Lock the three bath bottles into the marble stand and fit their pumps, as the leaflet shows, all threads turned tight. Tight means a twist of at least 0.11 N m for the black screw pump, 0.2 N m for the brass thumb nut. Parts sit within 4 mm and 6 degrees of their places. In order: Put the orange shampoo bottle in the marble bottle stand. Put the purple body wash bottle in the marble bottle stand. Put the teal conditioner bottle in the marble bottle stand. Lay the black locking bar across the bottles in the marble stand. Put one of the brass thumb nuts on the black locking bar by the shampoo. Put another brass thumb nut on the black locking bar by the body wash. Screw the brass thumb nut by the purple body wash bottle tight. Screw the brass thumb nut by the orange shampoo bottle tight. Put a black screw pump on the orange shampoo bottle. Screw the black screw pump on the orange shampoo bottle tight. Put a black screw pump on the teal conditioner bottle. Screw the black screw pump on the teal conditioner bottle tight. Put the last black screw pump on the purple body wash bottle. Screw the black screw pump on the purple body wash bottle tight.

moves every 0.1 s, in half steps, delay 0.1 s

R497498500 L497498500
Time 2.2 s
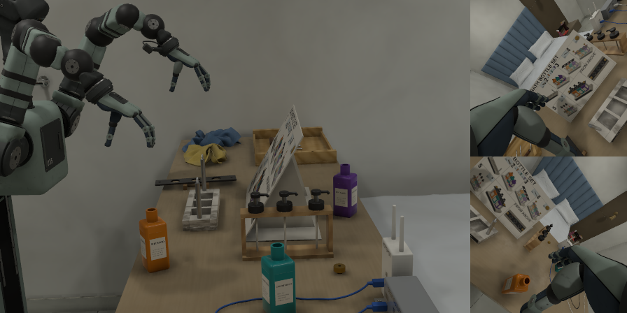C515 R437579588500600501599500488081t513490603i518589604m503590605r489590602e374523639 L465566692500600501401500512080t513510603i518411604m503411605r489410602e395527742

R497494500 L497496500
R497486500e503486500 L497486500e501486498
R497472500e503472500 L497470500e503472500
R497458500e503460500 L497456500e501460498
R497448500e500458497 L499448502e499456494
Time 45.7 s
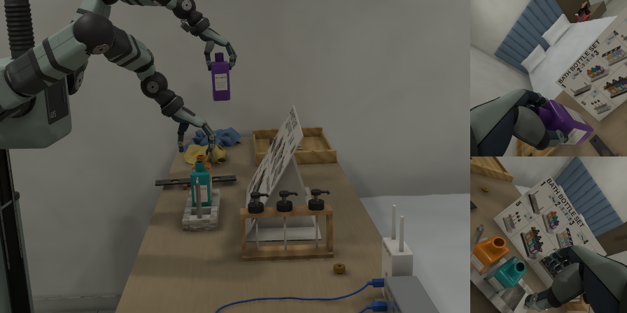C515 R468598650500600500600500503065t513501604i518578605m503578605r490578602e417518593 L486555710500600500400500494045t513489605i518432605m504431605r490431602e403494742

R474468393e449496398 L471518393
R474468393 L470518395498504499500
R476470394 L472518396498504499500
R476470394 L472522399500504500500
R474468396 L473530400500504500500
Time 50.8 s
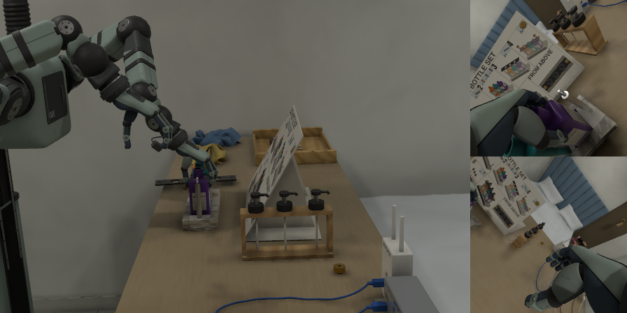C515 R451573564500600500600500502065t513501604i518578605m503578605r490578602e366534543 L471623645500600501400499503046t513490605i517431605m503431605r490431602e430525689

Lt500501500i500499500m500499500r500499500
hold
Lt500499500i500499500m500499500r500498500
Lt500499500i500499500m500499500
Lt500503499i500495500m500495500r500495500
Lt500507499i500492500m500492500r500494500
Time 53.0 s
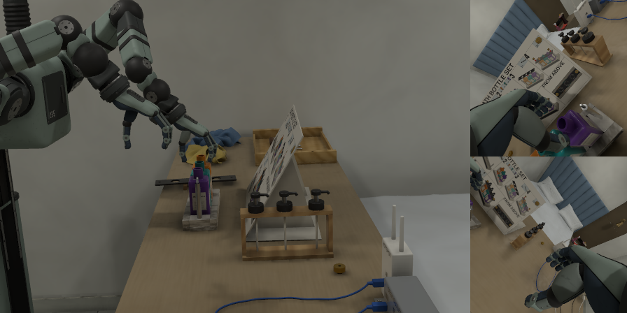C515 R451573564500600500600500502065t513501604i518578605m503578605r490578602e366534543 L471606645499600501400499503054t513494604i517427605m503427606r489427602e425514694

Li500499500
Lt500504501i501495501m501498500r500506499
Lt500510500i502489500m501492500r501523491
Lt500514499i502489500m502487500r502537471
Lt500512498i502489498m502486499r502531458
Lr502515464
Lm500495500
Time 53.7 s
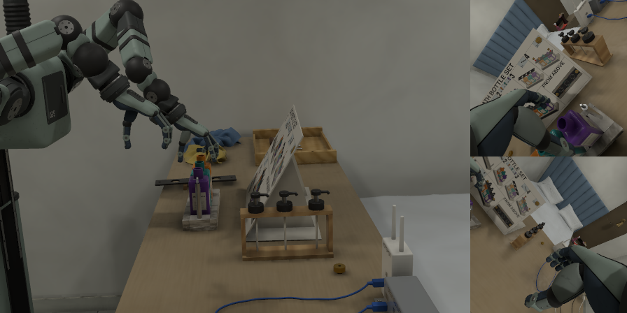C515 R451573564500600500600500502065t513501604i518578605m503578605r490578602e366534543 L471606645499600501400499503080t512508603i520413605m505413605r491466567e425514694

hold
hold
hold
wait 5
L498482506t500491502i500508502m500504500
L497466513498506499500t500489502i500509502m500507500
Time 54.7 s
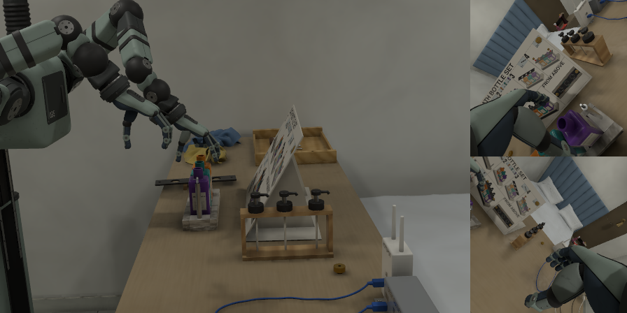C515 R451573564500600501600500502065t513501604i518578605m503578605r490578602e366534543 L471605646499600501400499503080t512509603i520412604m505411606r492466556e424513694

L494468542498520499500i500508501m500510500
L491480573500534500500t500495500i500504500m500504500
L489494598499546502500i500503500m500504500
L487504606499552502500t500496500i500501500e509496653
L486506611499554502500t501483500i499508500m500510499r500500498
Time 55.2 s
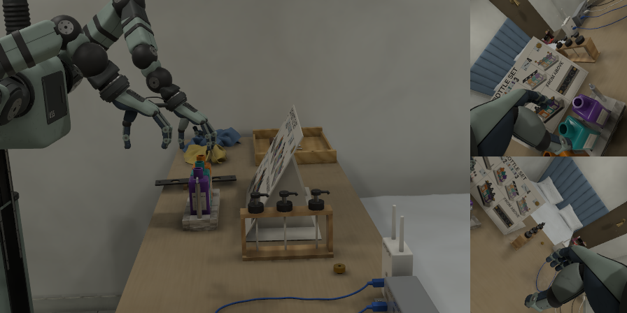C515 R451573565500600500600500502065t513501604i518578605m503578605r490578602e366534543 L469601664500600501406499534065t513498604i520422606m505420605r492466556e425507721

L486508611500554500500t500501500i500501500m500502500r499500500
L486506608500554500500
L483506608500556500500r500500501
L485506609498556499500
L486508611498556499500t500501500
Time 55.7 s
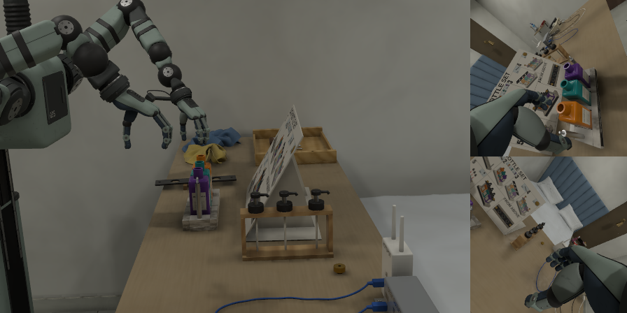C515 R451573564500600501600500502065t513501604i518578605m503578605r490578602e366535543 L466603692500600500434500575063t512499605i520423606m505422605r492466556e416515759

L488510609500556500500e452544583
L487512606500556500500
L487526604500552500500
L488542596501548498500
L491564580503540500500
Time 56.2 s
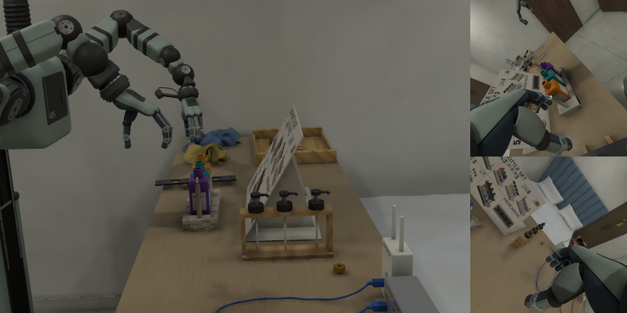C515 R451573565500600500600500502065t513501604i518578605m503578605r490578602e366535543 L462609720500600500476500597064t512499605i520423606m505422605r492466556e406524774

L493580562502532501500
L494590539500520500500
L495588522501510498500
L495568509
L497546503
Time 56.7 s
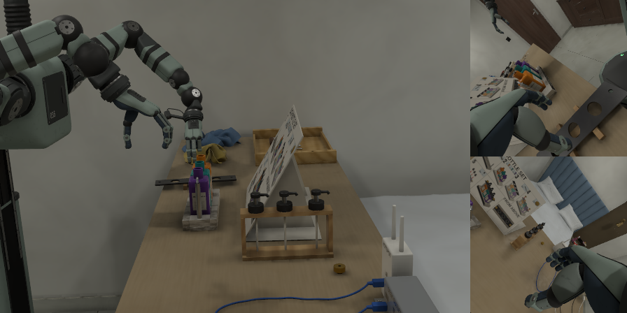C515 R451573565500600500600500502065t513501604i518578605m503578605r490578602e366535543 L462630729500600500492500600064t512499605i520423606m505422605r492466556e414533773

L497522500
L497506500500500500500
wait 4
L498500499
hold
hold
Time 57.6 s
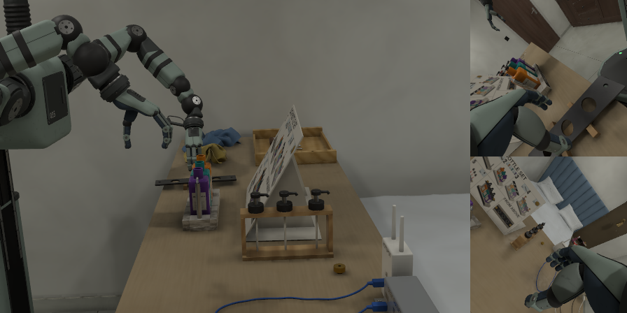C515 R451573565500600500600500502065t513501604i518578605m503578605r490578602e366535543 L462633729500600500492500600064t512499605i520423606m505422605r492466556e416535772

L498498499
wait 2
L505510504500502500500
L511524506
L509538505498502499500
L500546503
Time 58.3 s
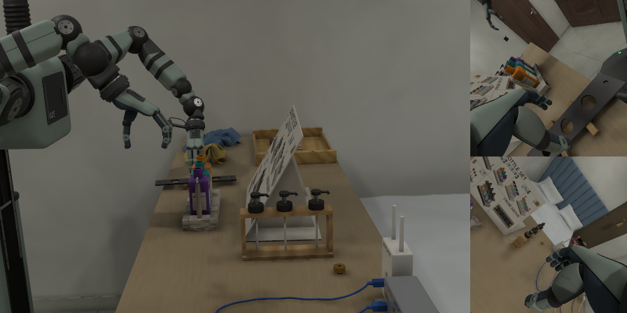C515 R451573565500600500600500502065t513501604i518578605m503578605r490578602e366535543 L463636729500600500493500600064t512499605i520423606m505422605r492466556e419538771

L497542500
L497534500
L499518502
hold
hold
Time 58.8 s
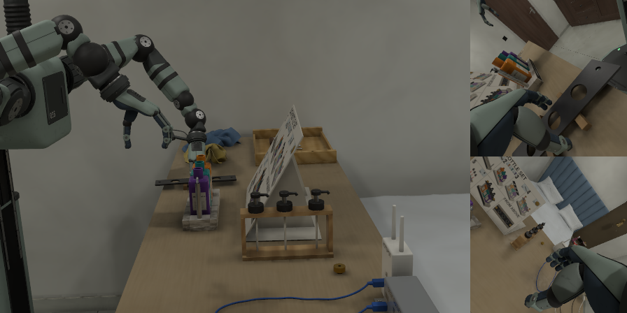C515 R451573565500600500600500502065t513501604i518578605m503578605r490578602e366535543 L463645730500600500494501600064t512499605i520423606m505422605r492466556e421543770

L497500500
Lt500499500m500501500
Lt500495500i500503500m500505500
Lt500492500i500507500m500508500
Lt500490500i500510500m500511500
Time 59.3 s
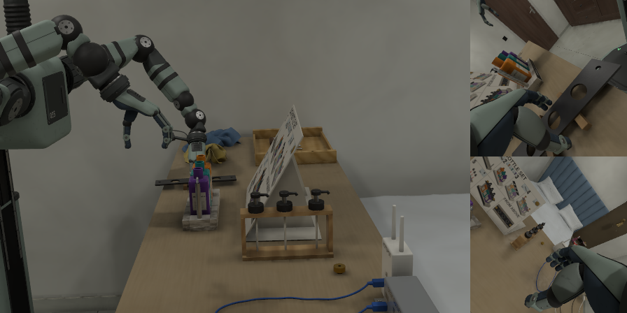C515 R451573565500600500600500502065t513501604i518578605m503578605r490578602e366535543 L463645730500600499494501600056t513495605i520426606m505426605r492466556e421543770

Lt500489500i500510500m500511500
Lt500490500i500510500m500511500
Lt500499500i500499500m500501500
Lt501494499i499500499m500501498r500500498
Lt501489499i499501499m500503498
Lt501490499r500500497
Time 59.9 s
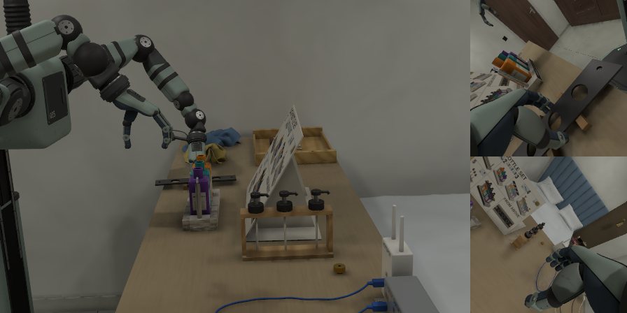C515 R451573565500600500600500502065t513501604i518578605m503578605r490578602e366535543 L463645730500600500494500600045t513490605i520432605m505432605r492466555e421543770

Lt500490499i500506500m500507499
Lr500500498
Lr500500498
L497494500t500490499r500500498
L497480500
L498460499r500500498e488482508
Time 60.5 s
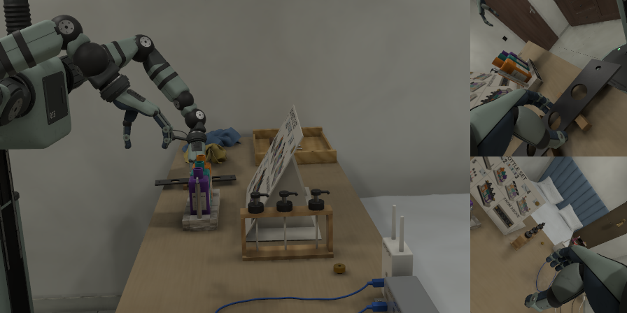C515 R451573565500600500600500502065t513501604i518578605m503578605r490578602e366535543 L463644730500600500494500600044t513489605i520433606m505433605r492466551e421542770

L499434494500498500500
L500414487500494500500
L502402476500484500500r500499498
L503402461500474500500
L504412441500464500500
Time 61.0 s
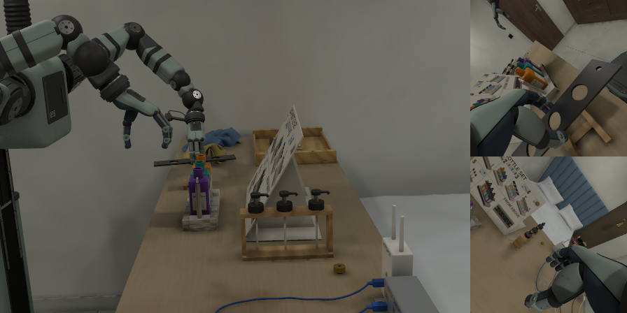C515 R451573565500600500600500502065t513501604i518578605m503578605r490578602e366535543 L464623725501600500483500599044t513489605i520433606m505433605r492465548e412530774

L506426424499454502500
L509444411500444503500r500499499e504476483
L511460402500438500500
L511470395500436500500
L510474394500434500500
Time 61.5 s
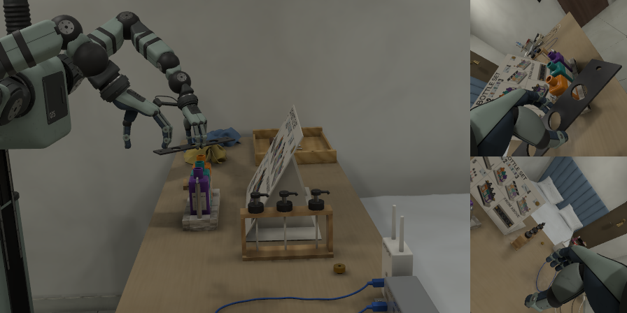C515 R451573565500600500600500502065t513501604i518578605m503578605r490578602e366535543 L467609701500600500437500578044t513489605i520433606m505433605r492464547e414522766

L510476394500432500500
L510478394498432499500
L510478394498432499500
L510478397497434500500
L508488405498440499500e515492344
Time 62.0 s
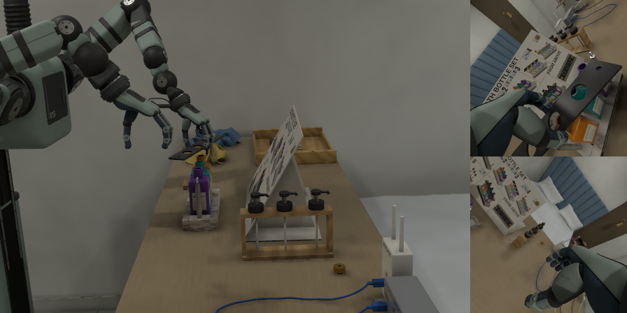C515 R451573564500600500600500502065t513501604i518578605m503578605r490578602e366535543 L470604673500600500404500529044t513489605i520433606m505433605r492464547e426509728

L506500424498450499500
L501516454498468499500
L500526484498486499500
L500520500
L499506504500498500500
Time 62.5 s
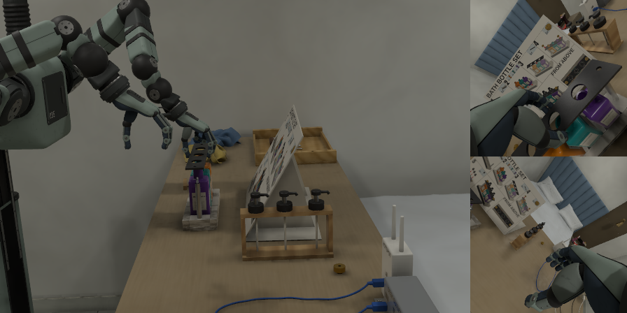C515 R451573564500600500600500502065t513501604i518578605m503578605r490578602e366535543 L471608662501600499400501504044t513489605i520433606m505433605r492464547e428512709

hold
L497498500
hold
hold
hold
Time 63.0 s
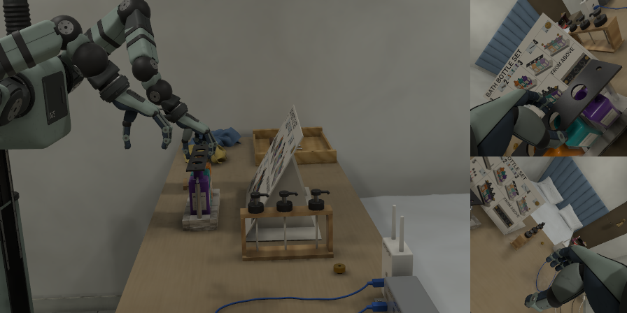C515 R451573564500600501600500502065t513501604i518578605m503578605r490578602e366535543 L471608662501600500400501503044t513489605i520433606m505433605r492464547e428513708

hold
hold
L497498503
L496498505
hold
hold
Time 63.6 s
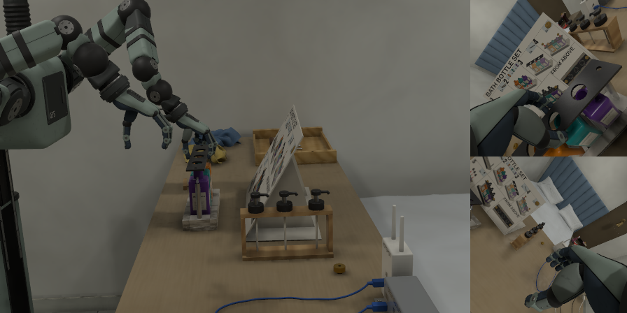C515 R451573564500600500600500502065t513501604i518578605m503578605r490578602e366535543 L471608662501600500400501503044t513489605i520433606m505433605r492464547e428512708

hold
L500502503
L502508501500498500500
L500510500
L499510502
L497512503
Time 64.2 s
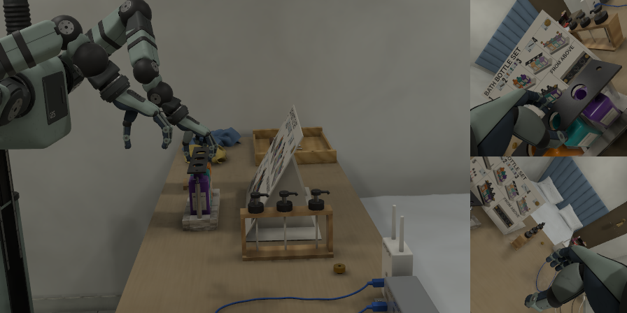C515 R451573564500600501600500502065t513501604i518578605m503578605r490578602e366535543 L472610662501600500400501503044t513489605i520433606m505433605r492464547e429514707

L497512503
L497508503
hold
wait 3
L499498502
L499500502
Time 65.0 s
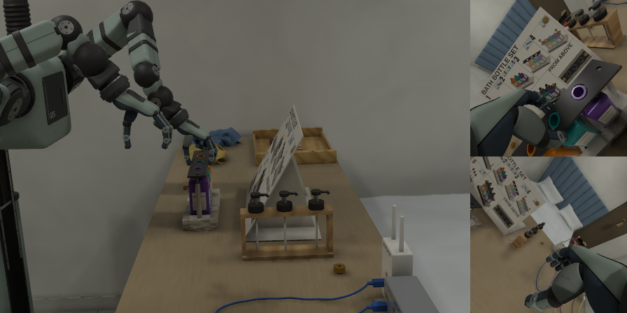C515 R451573564500600500600500502065t513501604i518578605m503578605r490578602e366535543 L472612662501600500400501503044t513489605i520433606m505433605r492464547e430515707

L497508500
L497512500
L497508503
hold
L497498503
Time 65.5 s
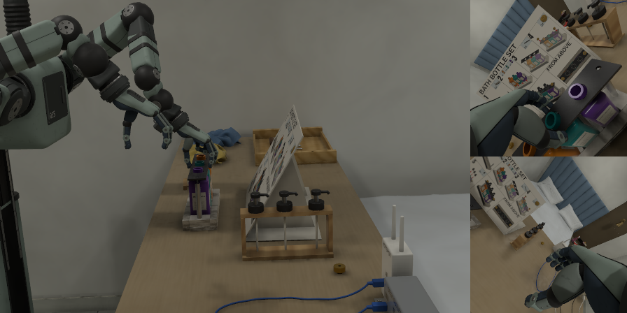C515 R451573564500600501600500502065t513501604i518578605m503578605r490578602e366535543 L472614662501600500400501503044t513489605i520433606m505433605r492464547e430517706

hold
hold
L497504503
L497508503
L497512503
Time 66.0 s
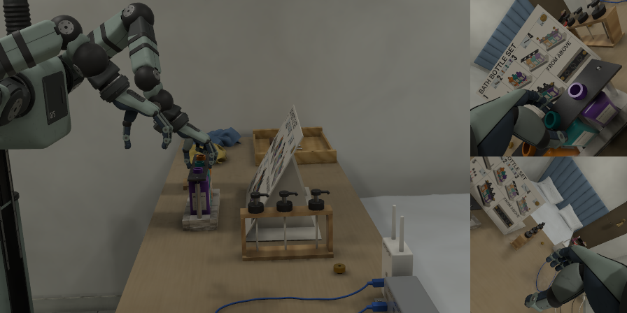C515 R451573564500600500600500502065t513501604i518578605m503578605r490578602e366535543 L471616662501600500400501503044t513489605i520433606m505433605r492464547e431517706

L499512502
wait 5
L497500503t500495500i500502500m500503500
Lt500499500i500501500m500501500
Lt500501500i500499500m500499500
L497500503500498500500
